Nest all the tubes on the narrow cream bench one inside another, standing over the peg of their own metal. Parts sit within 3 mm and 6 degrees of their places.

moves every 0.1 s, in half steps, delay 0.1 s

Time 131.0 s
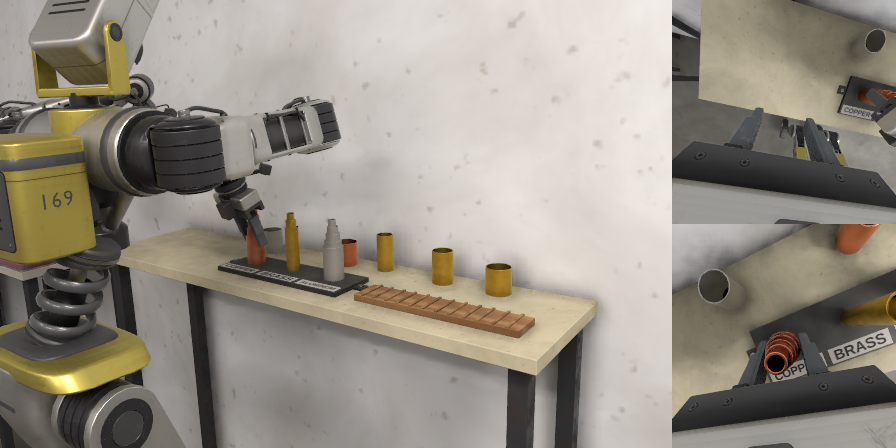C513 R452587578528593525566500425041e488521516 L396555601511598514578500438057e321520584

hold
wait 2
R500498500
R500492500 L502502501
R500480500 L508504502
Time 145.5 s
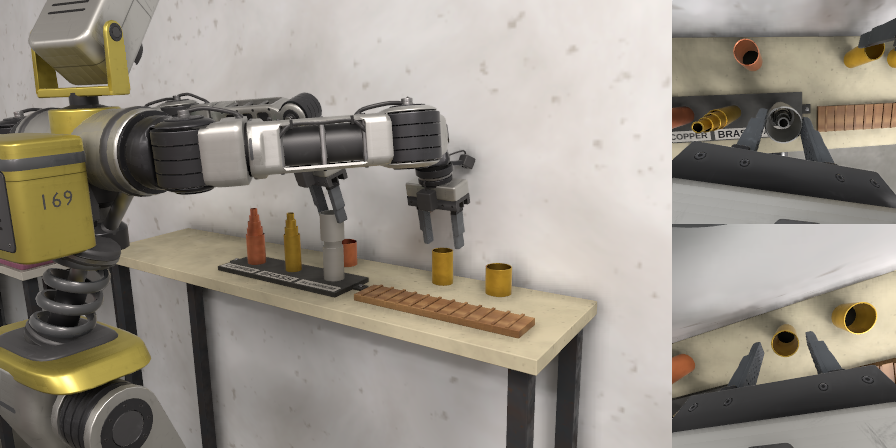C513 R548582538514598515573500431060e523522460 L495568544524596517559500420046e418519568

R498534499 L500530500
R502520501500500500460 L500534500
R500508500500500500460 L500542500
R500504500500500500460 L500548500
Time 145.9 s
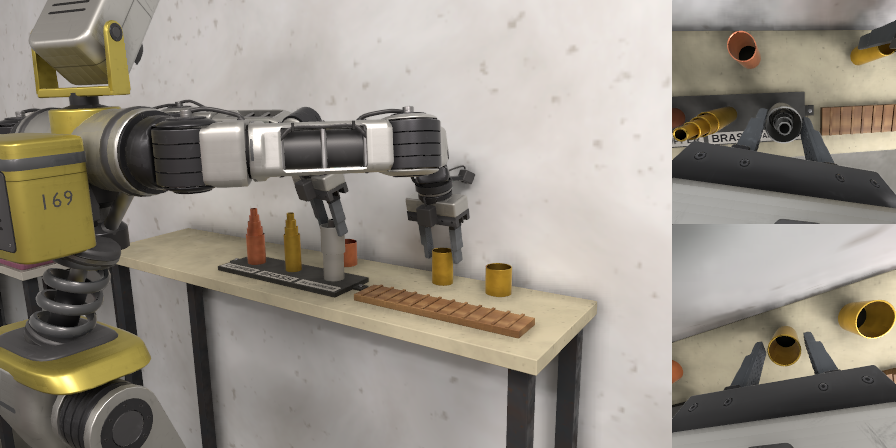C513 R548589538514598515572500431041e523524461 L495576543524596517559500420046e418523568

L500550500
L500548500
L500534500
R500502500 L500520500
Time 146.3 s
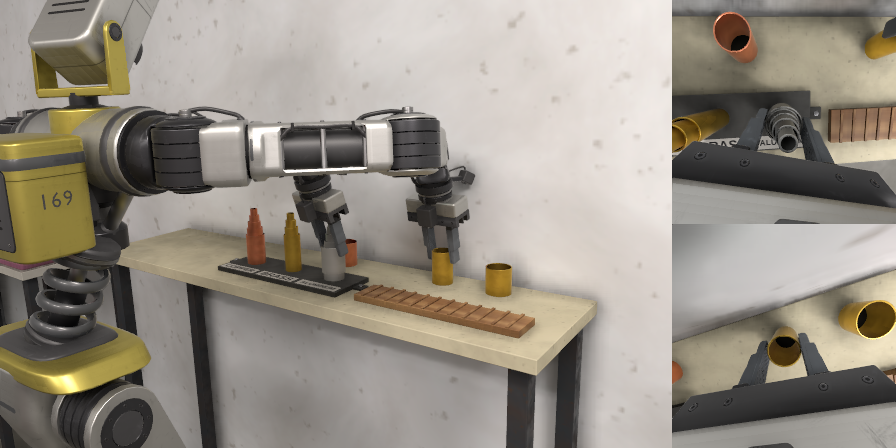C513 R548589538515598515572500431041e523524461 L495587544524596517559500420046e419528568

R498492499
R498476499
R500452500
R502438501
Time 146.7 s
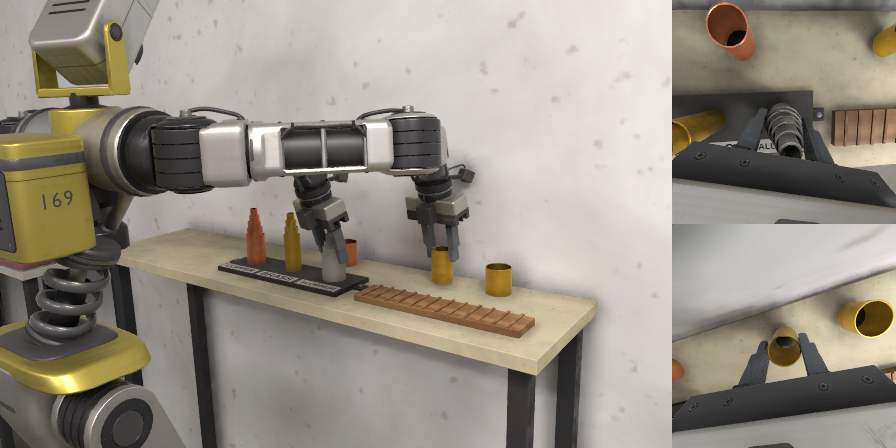C513 R548586538514598515573500431041e523523460 L495588543524596517559500420046e418529568

R502444501
R501462498
R501482498
R500494500
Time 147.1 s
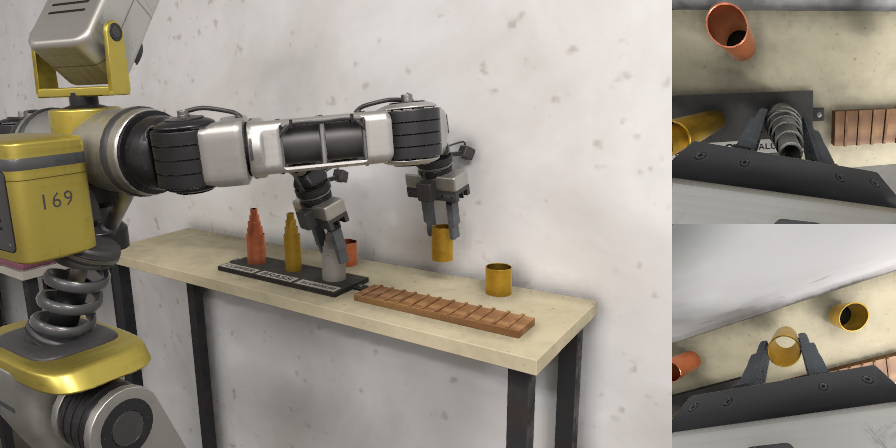C513 R548576538514598515573500431041e523520460 L495588543524596517559500420046e418529568

hold
hold
L500502500500500500516
hold
hold
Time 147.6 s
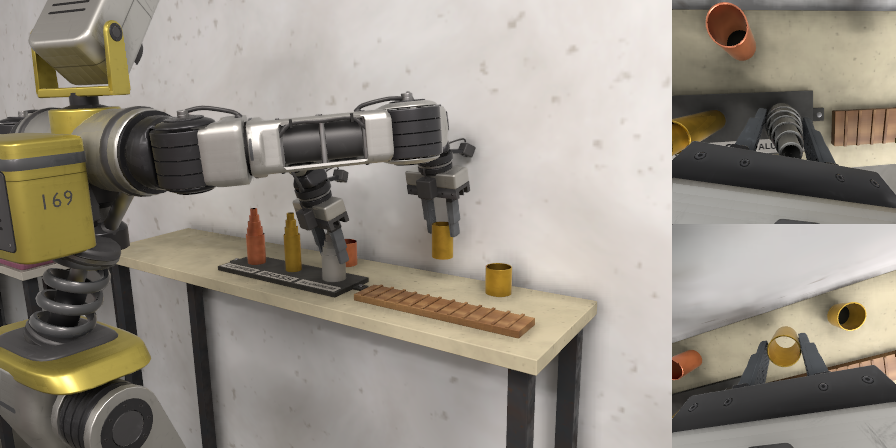C513 R548576538514598515573500431041e523520460 L495588543524596517559500420062e418529568

hold
L500498500
L500494500
L500486500
L500476500
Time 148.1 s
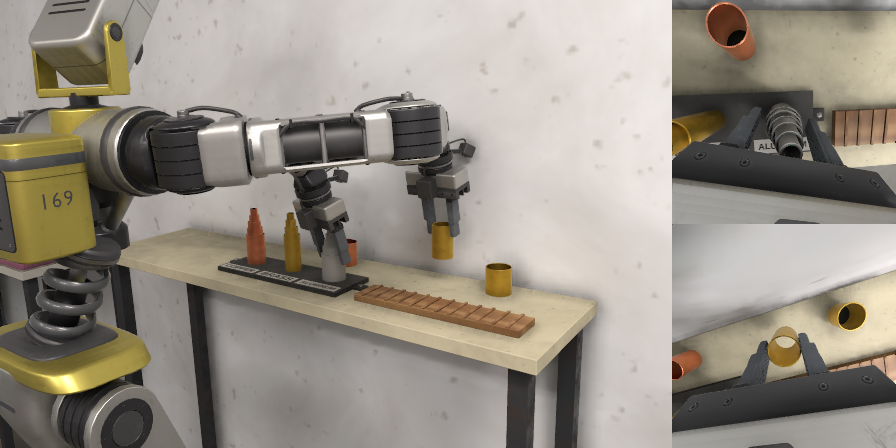C513 R548576538514598515573500431041e523520460 L495588543524596517559500420062e418528568

R500494500 L497454501
R500484500 L493428505497496501500
R495470502 L483410509496494503500
R484454505 L471404516498494503500e480456519
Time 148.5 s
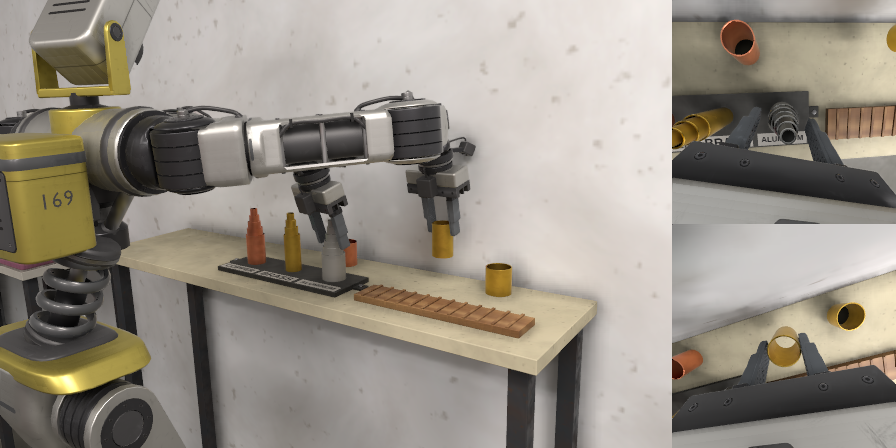C513 R548574538514598515572500431041e523519460 L494576544523596517561499421062e417521569

R470444509 L457408524499494502500e471458527
R453442515e496470507 L443418532498492503500e460464535
R439448519e495470513 L432432540498492503500
R428458522 L422446546498492503500
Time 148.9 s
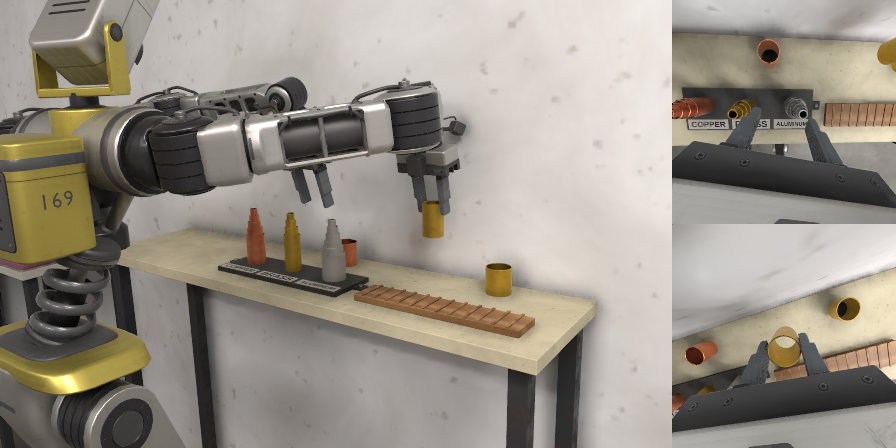C513 R540562540515598515573500431041e522513461 L484557550520597516565499424062e408513577

R426470523 L413462550498494503500
R423478524 L409474552498494503500
R420484524 L408484554496494503500
R419488526 L408492554496494503500
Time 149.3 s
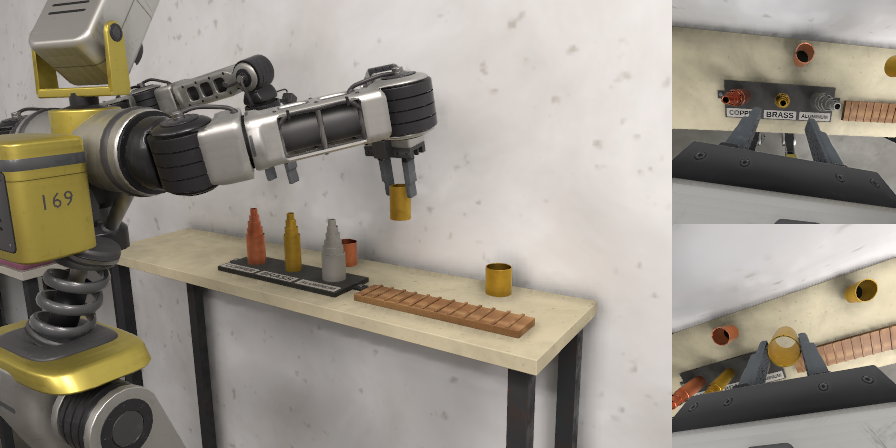C513 R524556545515598515572500431041e521510466 L465549561518597516568499427062e391511588

R420490524 L406500553498494503500
R420490524 L406504553498494503500
R418490523 L408506554498494503500
R417492525e481478542 L408506554499494502500
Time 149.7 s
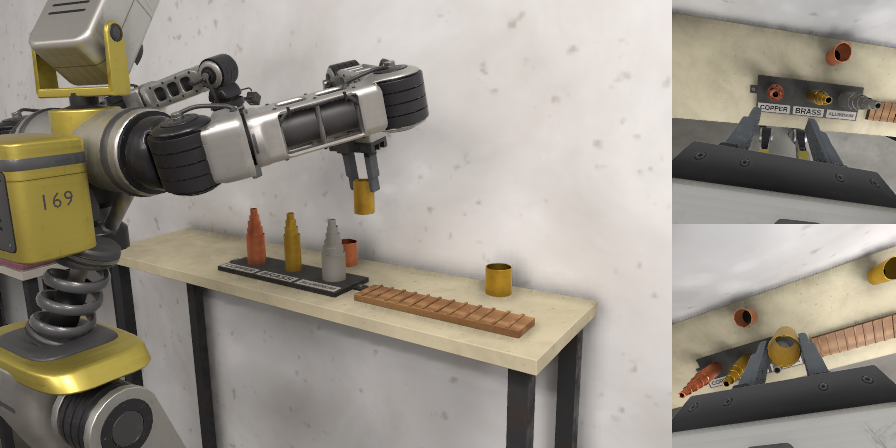C513 R507554551515598515572500431041e518508475 L445549573516598515571499430062e370514594

R419492526e478482547 L406506553499494502500
R420492524e476484546 L406506553498496503500
R420496524 L408506554498496503500
R420496524 L408506554498494503500
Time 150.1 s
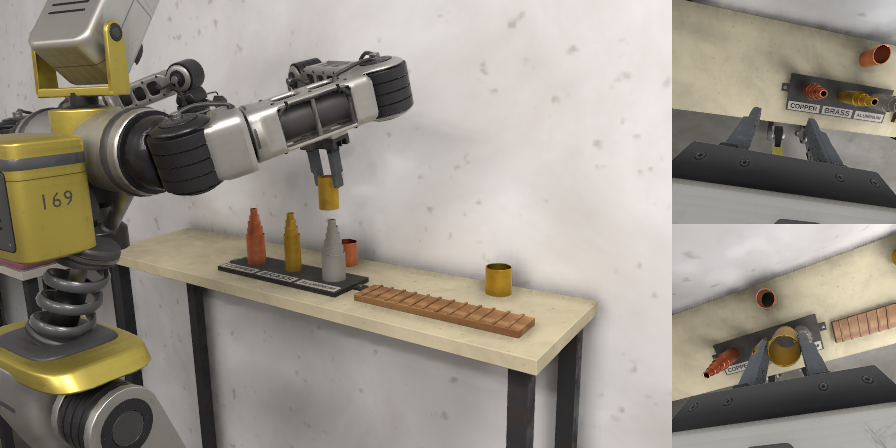C513 R489553556515598515572500431041e513504485 L425550584514598514574499433062e348517594

R428498522 L406508553498494503500
R442502518 L406510553499494502500
R459510512 L415512549499496502500
R478520506 L429516541498496503500
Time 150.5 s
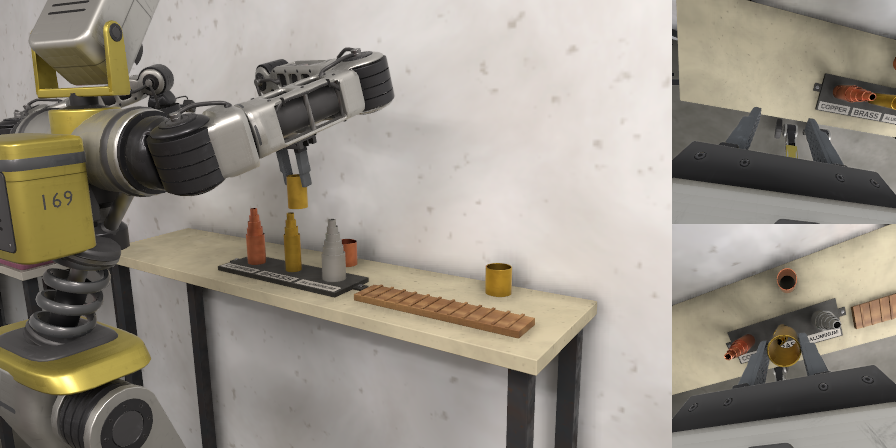C513 R475553561515598515572500431041e508503494 L405552596513598514577499436062e328520588

R494528503 L452518528
R500534500 L479516513
R500530500 L495510504502498501500
R500518500 L500504500
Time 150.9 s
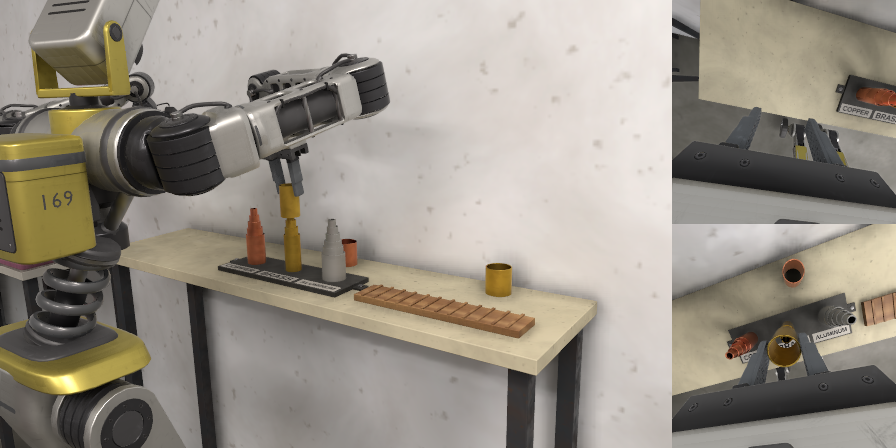C513 R473559561514598515573500431041e508506495 L396555601511599513578500437062e322522585

R501508498
hold
hold
hold
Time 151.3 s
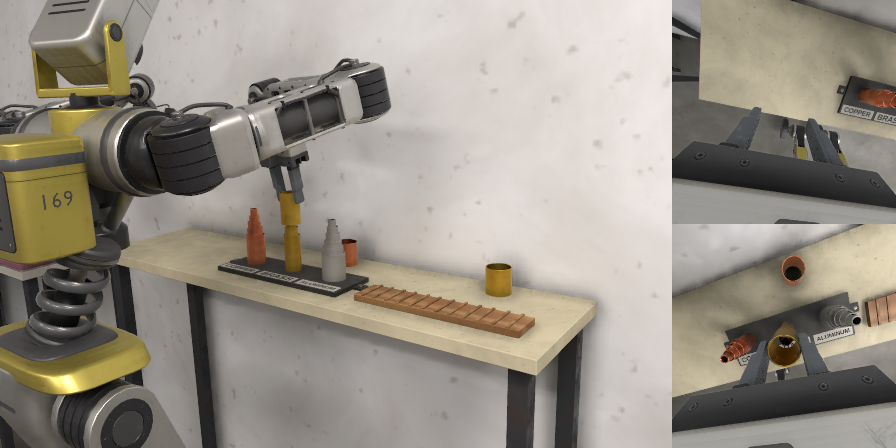C513 R473561561514598515573500431041e508507495 L396555601511598514578500437062e322522585

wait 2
R500508500
R500518500
R500526500
R500528500
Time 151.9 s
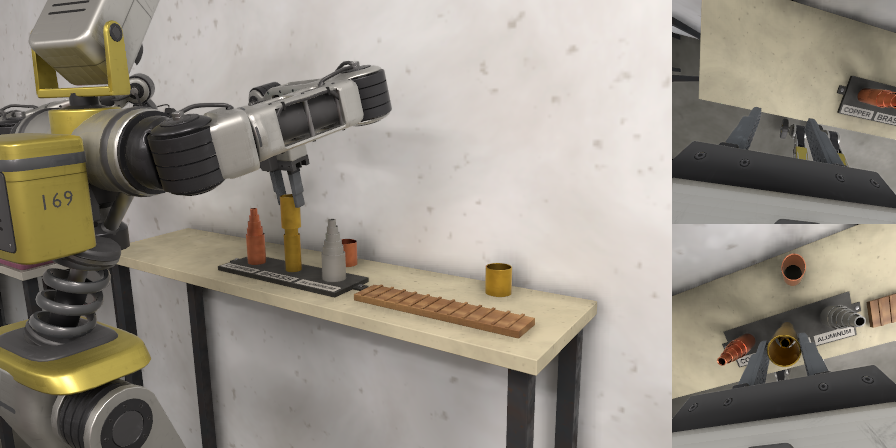C513 R473565561514598515572500431041e508508495 L396555601511598514578500437062e322522585

R498528499
R498528499
R500530500
R500536500
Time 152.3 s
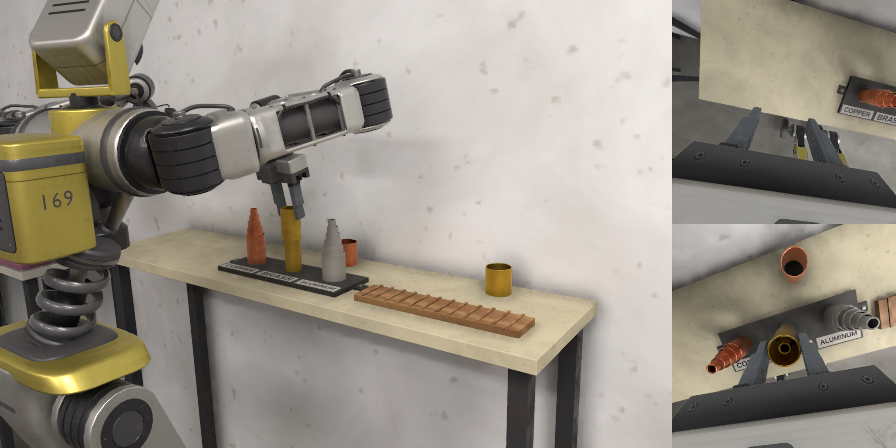C513 R473571561514598515573500431041e509512495 L396555601511598514578500437062e322522585

R500546500
R498556499
R498552499
R500542500
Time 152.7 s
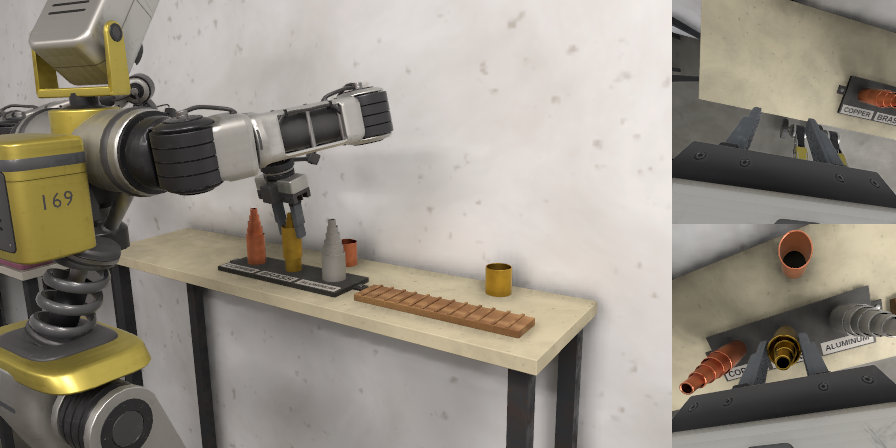C513 R473582561514598515573500431041e509517496 L396555601511598514578500437062e322522585

R500528500
R500516500
R500506500
hold
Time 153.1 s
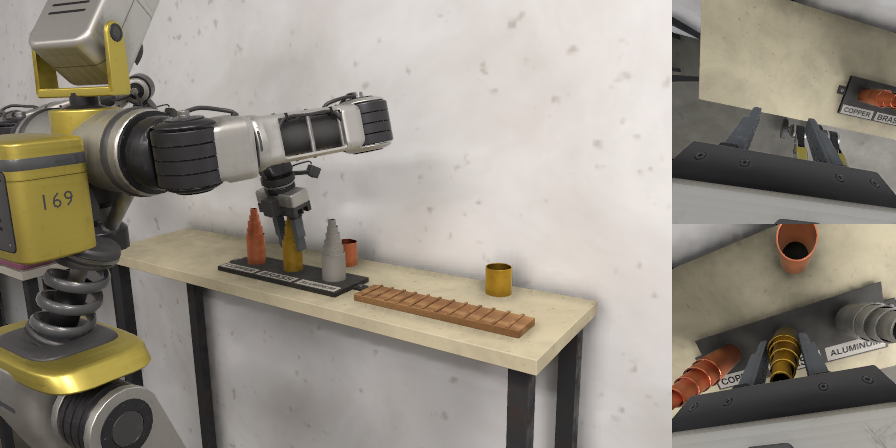C513 R473586561514598515573500431041e509519497 L396555601511598514578500437062e322522585

hold
R500500500500502500516 L510502499
L521504496
R500498500 L540506490e531494517
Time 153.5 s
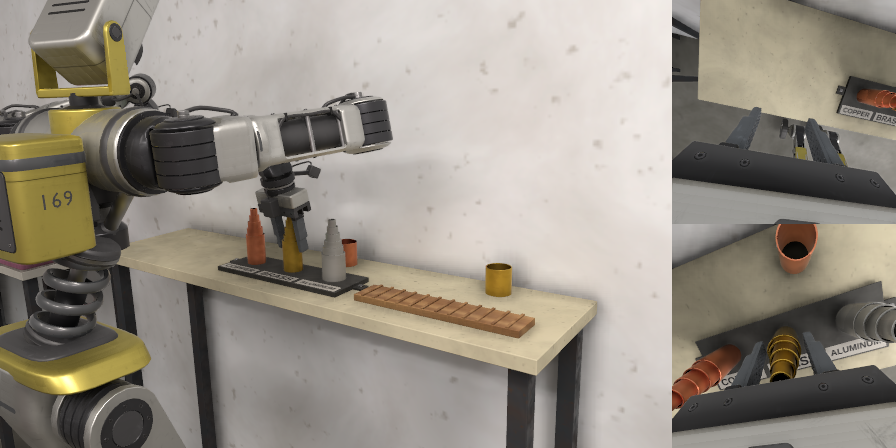C513 R473586561515598515572500430057e509519497 L399556601511598514578500437062e324522586

R501492498 L558506486501500498500
R501480498 L573506483
R503464499 L581510481503500499500
R505436498501504498500 L584512480504500497500
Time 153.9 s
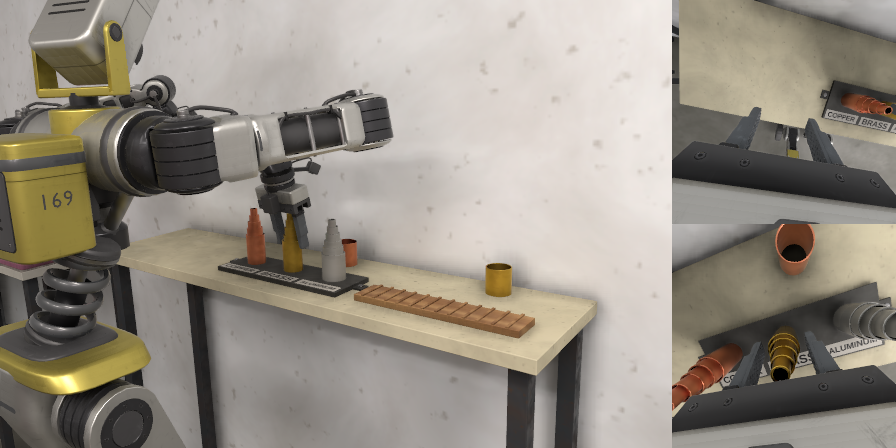C513 R473582561515598515572500431057e509517496 L413557597511598515578500437062e337521592

R514412496502508497503e501446487 L584510480502500497503
R529402489506510494500 L582508479
R547406481506510494500 L584510480501500498500
R568424472504510493500 L584510480504500497500
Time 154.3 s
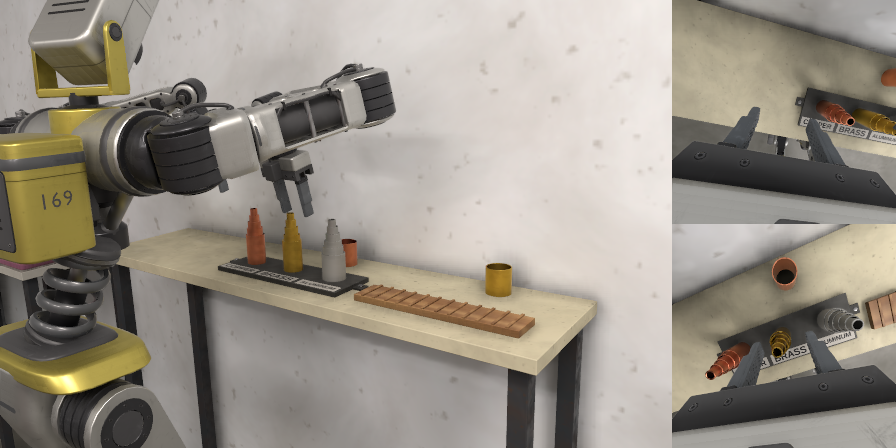C513 R478565559519597517568500427060e510509493 L429559593513598515578500438065e350521595

R586446465504512493500 L584510480
R598472460504512493500 L584510480
R604492457504510493503 L584510480502500497500
R604510457504508493500 L584510480
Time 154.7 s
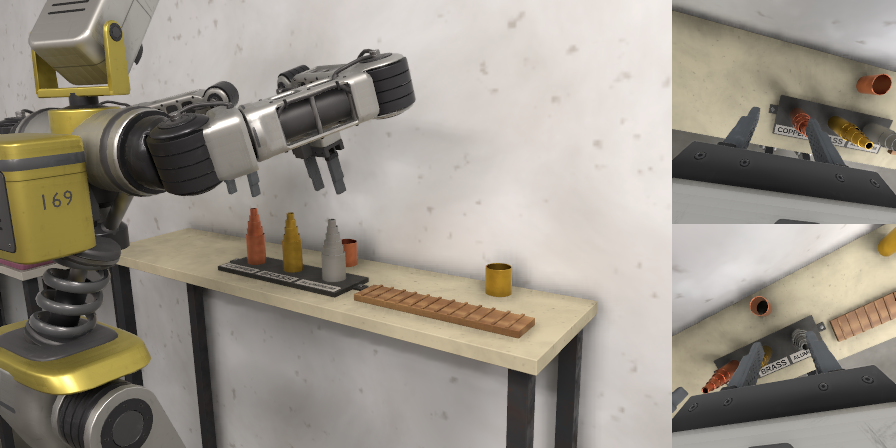C513 R500555550526595518561499421063e517505475 L450562588514598517578500438065e373522594

R601522458504508493500 L582510479504500497500
R600530460503508495500 L583510482
R600534460503508495500 L583508482
R598536459505508496500e510520437 L584510480502502497500
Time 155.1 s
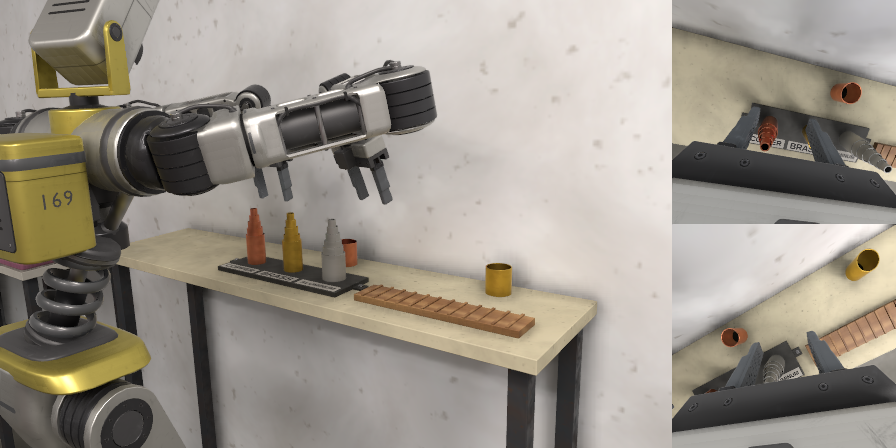C513 R521561541530593519556499417063e522511460 L468564584515597519578500438065e390522589

R598536459505508496503 L584512480
R598534459503508495500 L581516481504500497500
R598536459503508495500 L581520481
R598536459503508495500 L580526480502500497500
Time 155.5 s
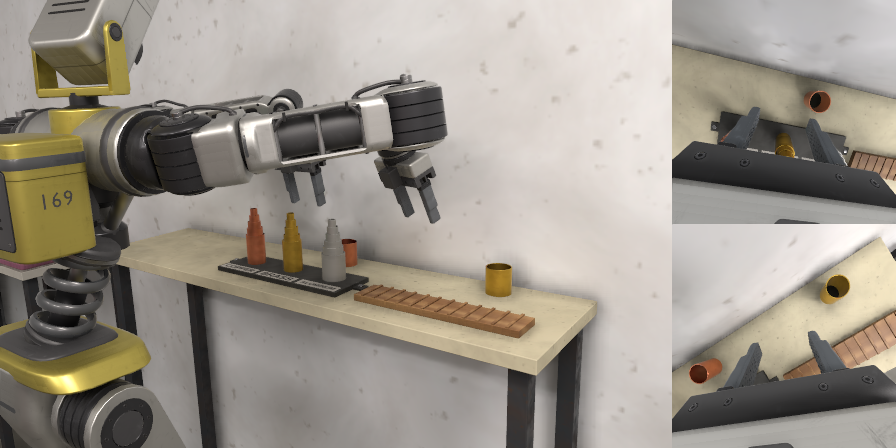C513 R543569532535592520551499414066e523515449 L486568580516597520578500437065e406522580

R598536459503506495500 L576534483502500497503
R598536460503506495500 L565546486504500497500
R593538460503508495503 L552554488504500497500
R578540468503508495500 L533550493
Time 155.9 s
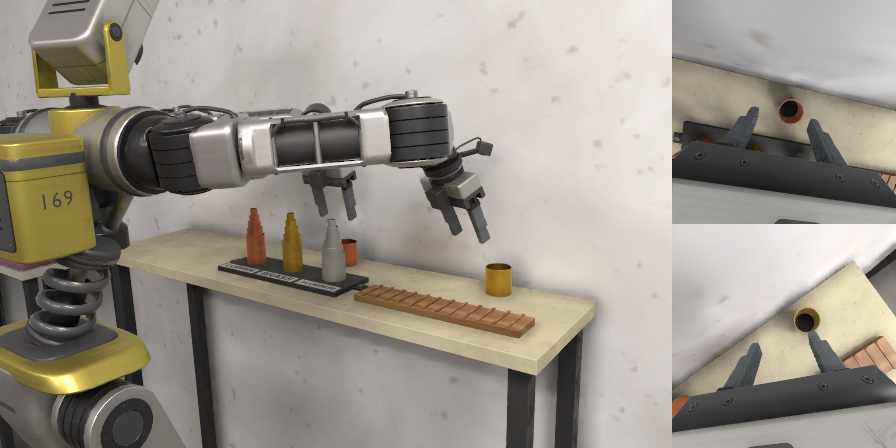C513 R564577523539590520546499411069e522520443 L500577576517596522578501438068e418526568

R556536478504506497500 L515542497
R529528489 L504526500
R509518496 L500514500501500498500
R500508500499500497500 L499506502
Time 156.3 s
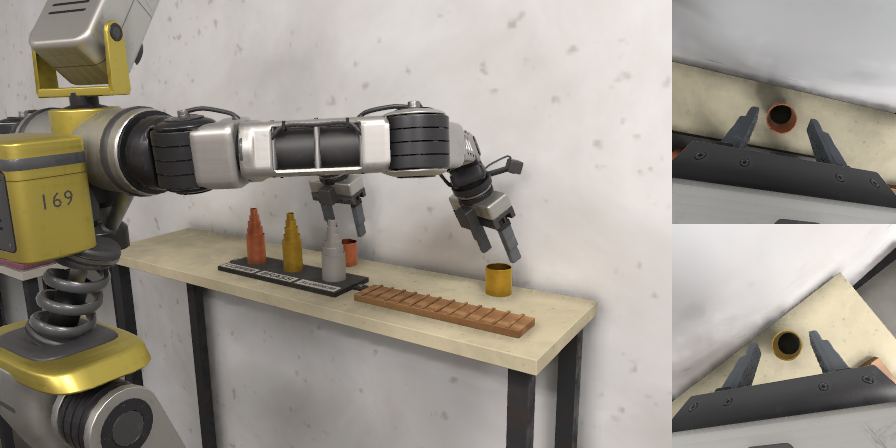C513 R572583520540589520544500410069e522522443 L502583576518596523578500438068e420529566

L499502502
R498500499500500500500
hold
L500500500
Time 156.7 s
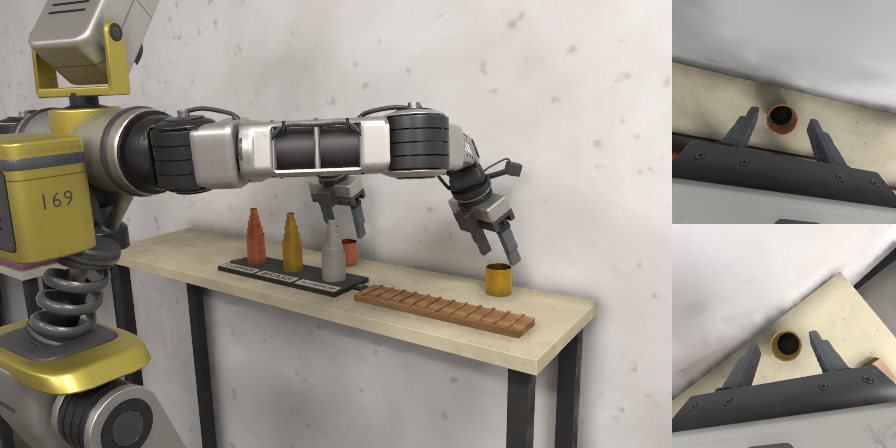C513 R571583520541589520544500410069e522522443 L502583576518596523578500438068e420529566

L500508500
L500516500
L500524500
L500528500
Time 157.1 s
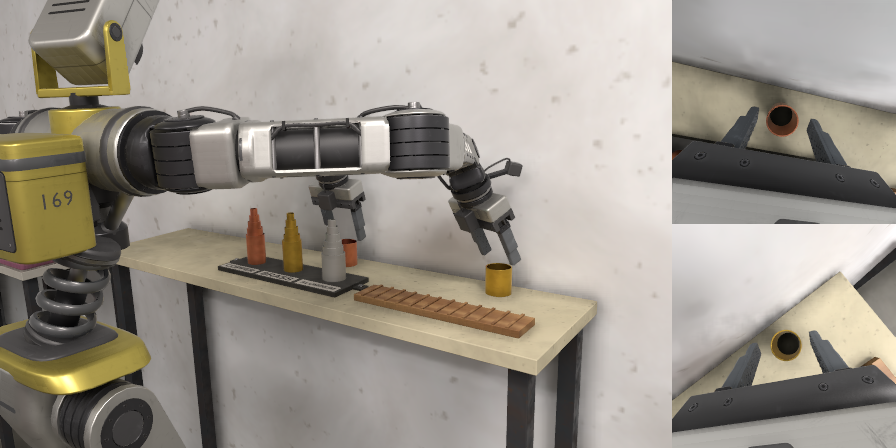C513 R571583520541589520544500410069e522522443 L502586576518596523578500438068e420531566

L500524500
L500516500
hold
hold
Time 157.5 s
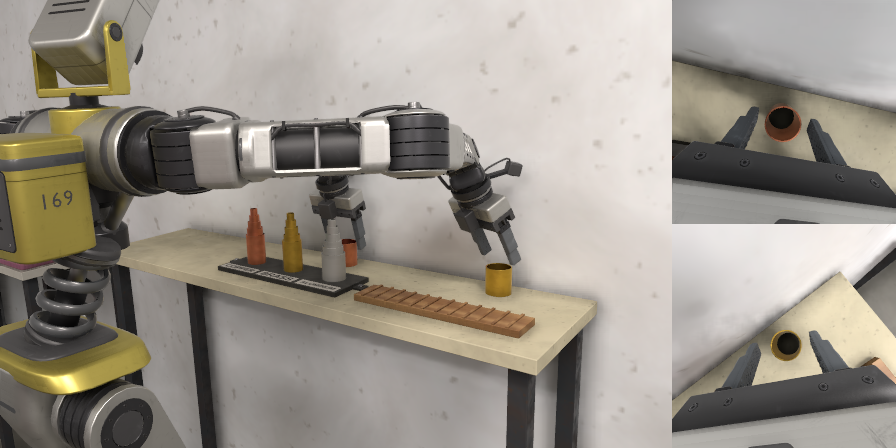C513 R571583520541589520544500410069e522522443 L502590576518596523578500438068e420532565

L499500502500500500460
L499500502500500500460
L500500500500500500460
L500500500500500500490
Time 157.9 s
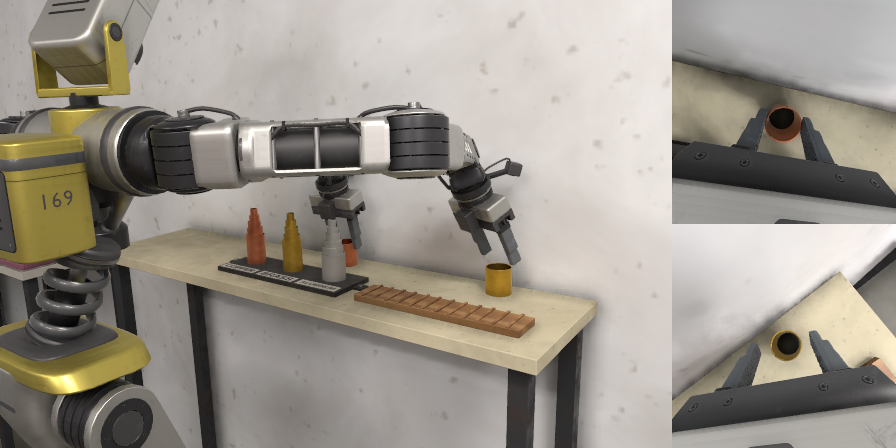C513 R571583520541589520544500410069e522522443 L502590576518596523578500438047e420532565

L500498500500500500490
L500488500500500500490
L500474500
L500454500
L500438500
